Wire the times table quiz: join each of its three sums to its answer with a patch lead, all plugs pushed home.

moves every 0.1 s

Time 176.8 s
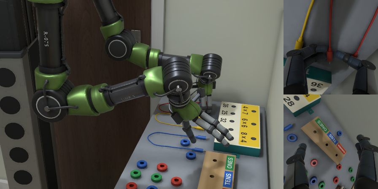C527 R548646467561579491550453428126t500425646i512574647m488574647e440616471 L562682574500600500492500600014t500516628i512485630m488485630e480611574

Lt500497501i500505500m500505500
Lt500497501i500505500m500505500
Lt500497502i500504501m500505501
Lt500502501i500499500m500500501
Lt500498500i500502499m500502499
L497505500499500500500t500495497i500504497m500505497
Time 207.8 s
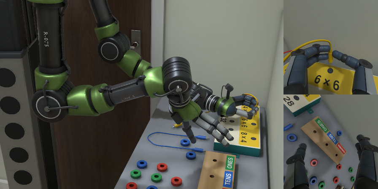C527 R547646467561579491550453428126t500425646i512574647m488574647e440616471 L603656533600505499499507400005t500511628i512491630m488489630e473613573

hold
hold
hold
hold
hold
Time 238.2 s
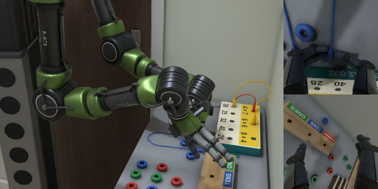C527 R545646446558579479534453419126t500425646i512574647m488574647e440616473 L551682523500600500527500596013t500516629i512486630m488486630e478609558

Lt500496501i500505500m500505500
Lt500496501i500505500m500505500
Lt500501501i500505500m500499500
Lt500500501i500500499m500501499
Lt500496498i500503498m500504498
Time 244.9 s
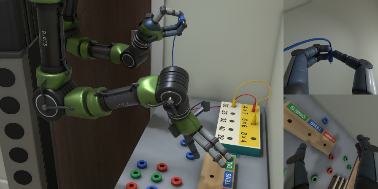C527 R545646446558579479534453419126t500425646i512574647m488574647e441616473 L534574534586451487452429449005t500512628i512491630m488490631e422611598

L532527488523490498500
L536530486524491499500
L540534484524492500500
L543537483524492501500
L545540482523492502500
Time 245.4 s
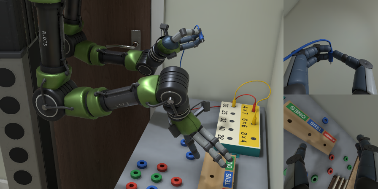C527 R545646446558579479534453419126t500425646i512574647m488574647e441616473 L549587528587454483459452422005t500512628i512491630m488490631e430614590

L547543481523493503500
L547545481523493504500
L547547481523494505500
L546549482522495505500
L544550482521496506500
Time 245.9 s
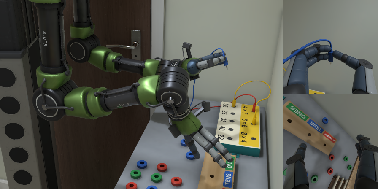C527 R545646446558579479534453419126t500425646i512574647m488574647e441616473 L569606520591465478469478407005t500512628i512491630m488490631e445616582

L542552483521497507500
L540554483521497508500
L538556485520497508500
L534557486516498510500
L531558487512499512500
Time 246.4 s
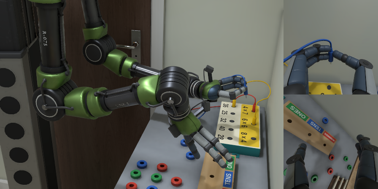C527 R545646446558579479534453419126t500425646i512574647m488574647e440616473 L586629513595480475475502403005t500512628i512491630m488490631e461616576

L525556489508500513500
L520553491506500513500
L515547494505501512500
L512542495504500511500
L509535497504500509500
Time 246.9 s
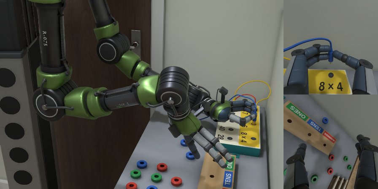C527 R545646446558579479534453419126t500425646i512574647m488574647e440616473 L595651509596499474474507404005t500512628i512491630m488490631e474613570

L506528497503500508500
L503517499
hold
L500502500
hold
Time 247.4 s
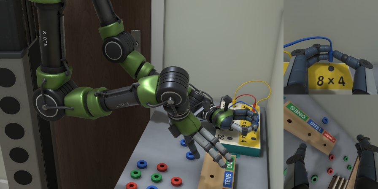C527 R545646446558579479534453419126t500425646i512574647m488574647e440616473 L597659508596506474473507404005t500512628i512491630m488490631e478611568

hold
hold
hold
hold
L499499501
hold
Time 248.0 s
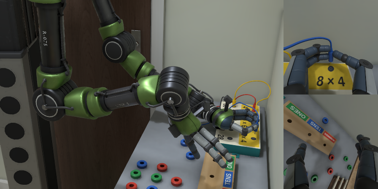C527 R545646446558579479534453419126t500425646i512574647m488574647e440616473 L597659508596506474473507404005t500512628i512491630m488490631e478611568

L498502501
L496507501501500500500
L495510501
L497510500
L499508500
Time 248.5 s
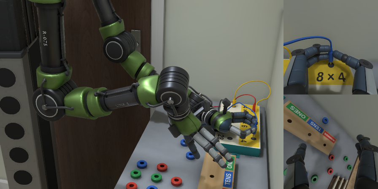C527 R545646446558579479534453419126t500425646i512574647m488574647e440616473 L596662508596506474473508404005t500512628i512491630m488490631e479611568

L501506500
L501504500
L502502500
L501502500
L500502500
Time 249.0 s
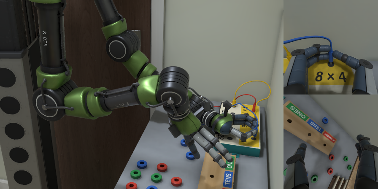C527 R545646446558579479534453419126t500425646i512574647m488574647e440616473 L597664508596506474473508404005t500512628i512491630m488490631e482609567

L498503501
L496504501
L495503502
hold
hold
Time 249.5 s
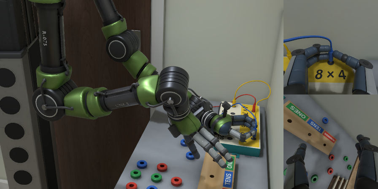C527 R545646446558579479534453419126t500425646i512574647m488574647e440616473 L596664508596506474473508404005t500512628i512491630m488490631e482609567

L498502501
hold
hold
hold
L497503502t500487492i500510494m500512493
L497505502t500484489i500513492m500514491
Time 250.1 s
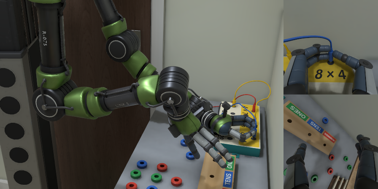C527 R545646446558579479534453419126t500425646i512574647m488574647e440616473 L596665508596506474473508404004t500512628i512491630m488490631e482609567

L496507503
L497507502t500484489m500514491
L497509503
L497511503
L497512503
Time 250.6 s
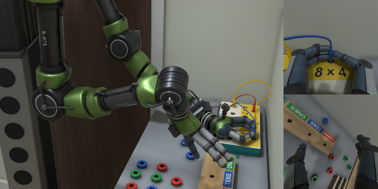C527 R544646446558579479534453419126t500425646i512574647m488574647e440616473 L596666508596505474473508404004t500511627i512491629m488490631e484608566

L497512503
L499510502
hold
L499508502
hold
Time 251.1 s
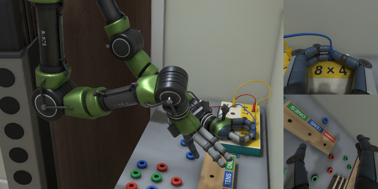C527 R544646446558579479534453419126t500425646i512574647m488574647e441616473 L596667508596505474473508404002t500510626i512491630m488490631e486607565

L499506502
L499503502
L499502502
L498500501
hold
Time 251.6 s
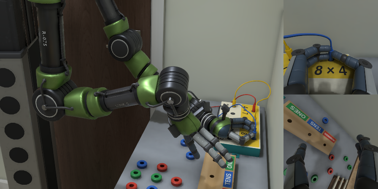C527 R545646446558579479534453419126t500425646i512574647m488574647e441616473 L596667508596506474473508404002t500510626i512491630m488490631e485608566

hold
hold
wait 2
L499500501t500489493i500510494m500511493
L498499501t500503502i500496502m500497501
L496498502t500520508i500481507m500481506
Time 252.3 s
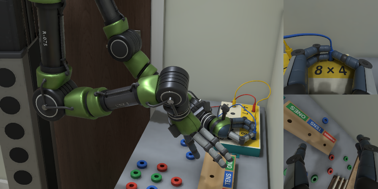C527 R545646446558579479534453419126t500425646i512574647m488574647e440616473 L595667508596506474473508404005t500512627i512490631m488489631e484608566

L492497503t500524508i500474507m500477507
L486495504t500526507i500475505m500476505
L478493506t500514503i500486501m500486501
L470492508m500494500
L464492511t500501500i500498500m500498500
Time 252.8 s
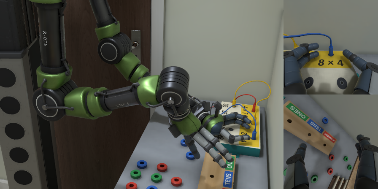C527 R545646446558579479534453419126t500425646i512574647m488574647e440616473 L588665510596507474473508404058t500539636i512463637m488463637e474612570

L458491512
L455490513499499499500
L456483513497496500500
L460477513495491501500
L465476514493486504500
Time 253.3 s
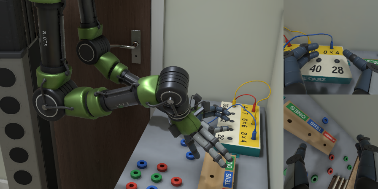C527 R545646446558579479534453419126t500425646i512574647m488574647e440616473 L571659516598507479479505402058t500538636i512463637m488463637e453616578

L469479514493482507500
L472485515493481511500
L475489515493482515500
L477494515494484517500
L479495515494485519500
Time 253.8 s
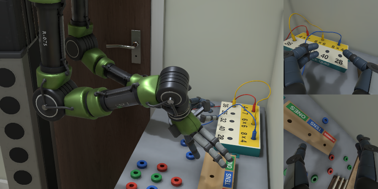C527 R545646446558579479534453419126t500425646i512574647m488574647e441616473 L561655522597524502504494400058t500538636i512463637m488463637e440616587

L481497516495487519500
L483498516495487520500
L485500515495489521500
L486501514495490522500
L486501513495491523500
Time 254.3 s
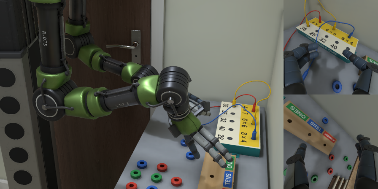C527 R545646446558579479534453419126t500425646i512574647m488574647e441616473 L554655528584552515523491403058t500538636i512463637m488463637e436615590

L487502513495492523500
L487503513495493524500
L488503513495494524500
L488503513495495524500
L489503513494497524500
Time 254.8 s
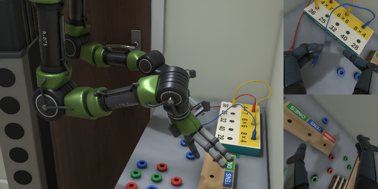C527 R545646446558579479534453419126t500425646i512574647m488574647e441616473 L548657534560578517535494406058t500538636i512463637m488463637e437615589

L490504513494498524500
L490505512494499524500
L491505512494500524500
L492505511493502523500
L493505510493503521500
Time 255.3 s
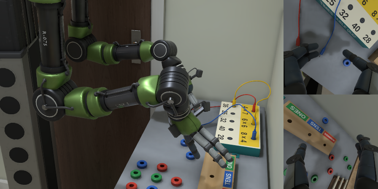C527 R545646446558579479534453419126t500425646i512574647m488574647e441616473 L544660538531595509536497407058t500538636i512463637m488463637e441616584

L495504509493504519500
L496502507494504516500
L497501506495504514500
L497501504495504511500
L498501503496503509500
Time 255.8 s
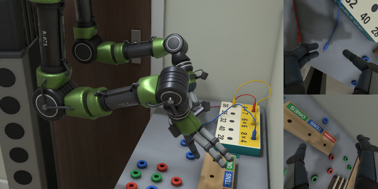C527 R545646446558579479534453419126t500425646i512574647m488574647e440616473 L542661541511599500531496405058t500538636i512463637m488463637e448616581

hold
hold
hold
hold
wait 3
L506512499501501504500
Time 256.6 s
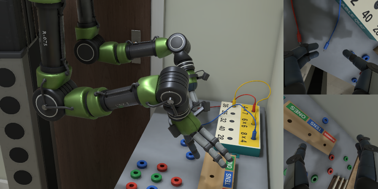C527 R545646446558579479534453419126t500425646i512574647m488574647e440616473 L542662541507600498530496405058t500538636i512463637m488463637e450616580

L511522497502501507500
L511522497502500507500
hold
L502504499
hold
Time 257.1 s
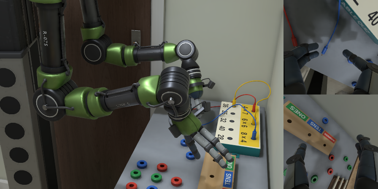C527 R545646446558579479534453419126t500425646i512574647m488574647e440616473 L546668540500600500530500405058t500538636i512463637m488463637e456616578

hold
hold
hold
hold
L497503502500506500500t500491493i500509493m500508493
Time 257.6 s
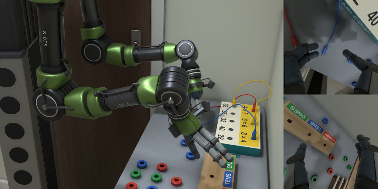C527 R545646446558579479534453419126t500425646i512574647m488574647e440616473 L546668540500600500530500405058t500538636i512463637m488463637e457616578

L494506503500511500500t500488493i500512493m500512493
L491509504500515500500t500489495i500511495m500511495
L490510504500516500500t500491498m500509498
L490510504500517500500t500495500i500505500
L491510504500517501500t500497499i500502499m500502499
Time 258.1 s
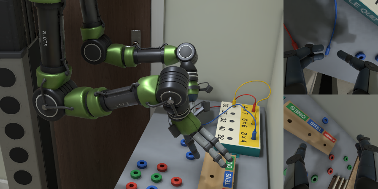C527 R545646446558579479534453419126t500425646i512574647m488574647e440616473 L542672541500600500509500400029t500523629i512477631m488478631e456616579

L491510504500517501500t500493497i500507498m500506498
L492510504500516500500t500498499i500502499m500502499
L493513503500512500500t500495498i500504499m500504499
L495516502500507500500t500503502i500499501m500498501
L497518501
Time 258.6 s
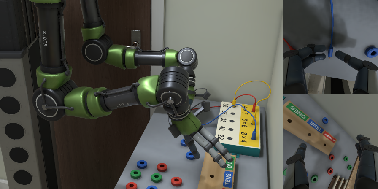C527 R545646446558579479534453419126t500425646i512574647m488574647e440616473 L540677543500600500492500400023t500520628i512480630m488481630e457616579

L498516501
L499513501
L499509500
hold
hold
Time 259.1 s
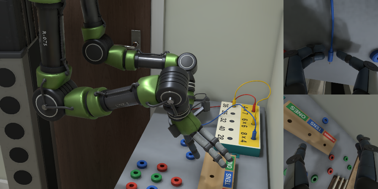C527 R545646446558579479534453419126t500425646i512574647m488574647e440616473 L540682543500600500491500400025t500522629i512479630m488479630e458616578

hold
Lt500497501i500504500m500504500
Lt500496501m500505500
L499502501i500505500
Lt500496500i500505500m500505500
Lt500496500i500505500m500505500
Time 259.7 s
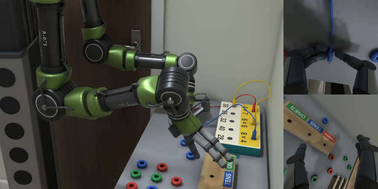C527 R545646446558579479534453419126t500425646i512574647m488574647e440616473 L540682542500600500491500400016t500518629i512484630m488484630e458616578

L499502502500500500500t500496500i500505500m500505500
Lt500496501i500505500m500505500
Lt500496501i500505500m500505500
Lt500502501i500505500m500499500
Lt500498499i500502499m500502499
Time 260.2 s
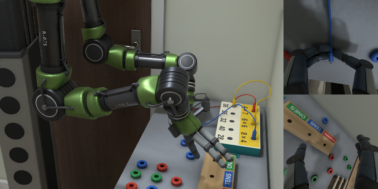C527 R545646446558579479534453419126t500425646i512574647m488574647e440616473 L540682542500600500491500400008t500514629i512490631m488489631e458616579

Lt500494497i500504497m500506497
Lt500490495i500506496m500509496
Lt500490495i500507496m500509496
hold
Lm500508496
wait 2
L498492501
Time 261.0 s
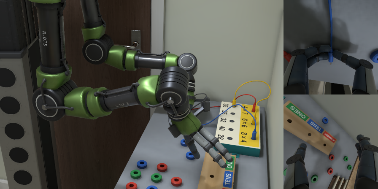C527 R545646446558579479534453419126t500425646i512574647m488574647e440616473 L540682543500600500491500400005t500513628i512491630m488490630e458616579

L499481501
L501468500500501498500
L504458500499501496500
L507450499499501490500
L511444499498502485500
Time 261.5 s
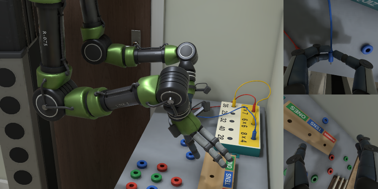C527 R545646446558579479534453419126t500425646i512574647m488574647e440616473 L541670543504600499490500400005t500512628i512491630m488490631e456616579

L514444498497503480500
L517448498497503478500
L520455498496503476500
L522461498496503475500
L523467498496503475500
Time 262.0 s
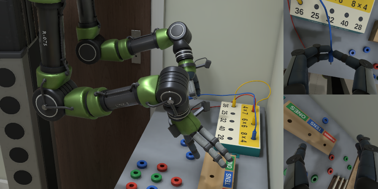C527 R545646446558579479534453419126t500425646i512574647m488574647e440616473 L549649541534594494486499401005t500512628i512491630m488490631e451616580

L523471498497503475500
L523477498497503475500
L523481498497503475500
L524485498496503475500
L524489498496503475500
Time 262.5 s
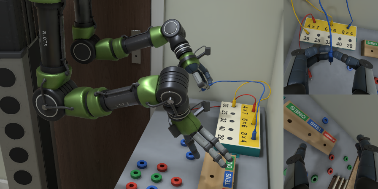C527 R545646446558579479534453419126t500425646i512574647m488574647e440616473 L560639540564576488481500402005t500512628i512491630m488490631e446616581

L524494498496503475500
L524498498496503475500
L524503498496504475500
L524506498496504475500
L524511498497503475500
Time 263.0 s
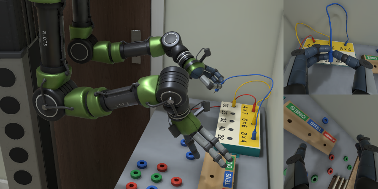C527 R545646446558579479534453419126t500425646i512574647m488574647e441616473 L571638539585549480476502403005t500512628i512491630m488490631e443616581

L524515498497503475500
L521520498497503476500
L519523499497503477500
L516525500497502480500
L513526500497501483500
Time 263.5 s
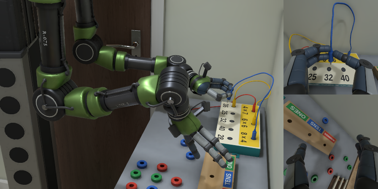C527 R545646446558579479534453419126t500425646i512574647m488574647e441616473 L581646538595518475474506404005t500512628i512491630m488490631e449617581

L510527500498501487500
L507527500499501490500
L504525500
L502522500
L500515500
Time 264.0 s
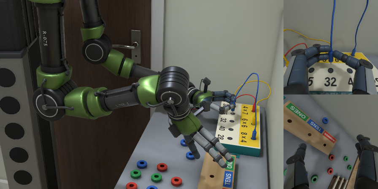C527 R545646446558579479534453419126t500425646i512574647m488574647e440616473 L584656538596505474473507404005t500512628i512491630m488490631e457616579

L500508500
hold
hold
hold
hold
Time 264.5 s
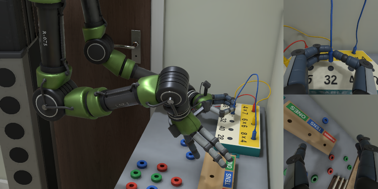C527 R545646446558579479534453419126t500425646i512574647m488574647e440616473 L584658538596505474473508404005t500512628i512491630m488490631e459616579

hold
hold
hold
L498505500
L497510500501500499500
L498512500
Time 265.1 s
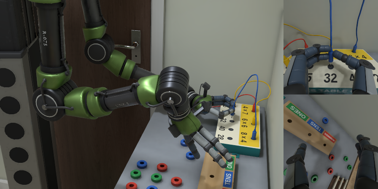C527 R545646446558579479534453419126t500425646i512574647m488574647e440616473 L584660538596504474473508404005t500512628i512491630m488490631e459616579

L500509500
L501506500
L502504500
L501503500
L501503500
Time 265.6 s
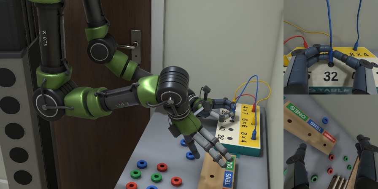C527 R545646446558579479534453419126t500425646i512574647m488574647e440616473 L585663538596504474473509404005t500512628i512491630m488490631e462616579

L500503500
L500503500
L498503500
L496503501
L495503501
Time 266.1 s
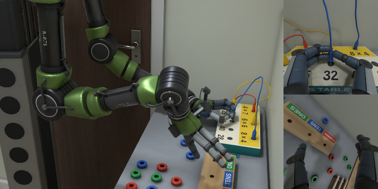C527 R545646446558579479534453419126t500425646i512574647m488574647e440616473 L584664537596504474473509404004t500512628i512492630m488490631e462615579

hold
hold
hold
hold
hold
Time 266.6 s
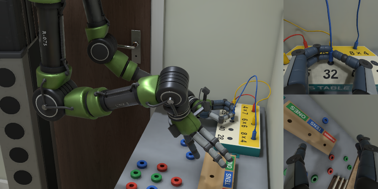C527 R545646446558579479534453419126t500425646i512574647m488574647e440616473 L584664538596504474473509404004t500512628i512492630m488490631e462616579

hold
hold
L498503501t500490494i500508496m500510495
L497505502t500485489i500512493m500514491
L496507502t500484489
L497508502t500486490
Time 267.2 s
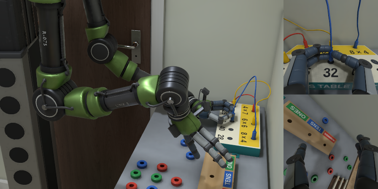C527 R545646446558579479534453419126t500425646i512574647m488574647e440616473 L584665538596504473473509404002t500510627i512492630m488490631e462616579

L497509502t500486490i500513492m500514491
L497511502
L497512502
L498512502
hold
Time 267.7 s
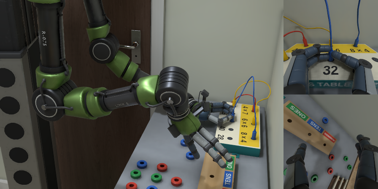C527 R544646446558579479534453419126t500425646i512574647m488574647e441616473 L584667538596503473473509404002t500510627i512492630m488490631e464615579

L499509502
hold
hold
L499506501
L499504501
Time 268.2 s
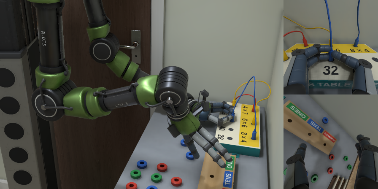C527 R544646446558579479534453419126t500425646i512574647m488574647e441616473 L584667538596503473473508404002t500510626i512492630m488490631e465615579

L499502501
L498501501
hold
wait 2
L499500501t500486491
L498499501t500494498i500504498m500505497
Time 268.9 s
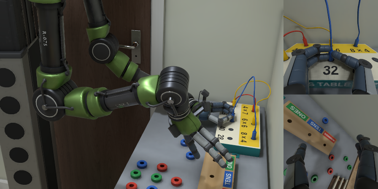C527 R545646446558579479534453419126t500425646i512574647m488574647e441616473 L584667538596504474473508404002t500510627i512492630m488490631e463615579

L495498502t500512506i500486505m500488504
L492497503t500524508i500473507m500477506
L486495504t500527508i500473507m500473506
L479494506t500520505i500482503m500482503
L470494508t500509502
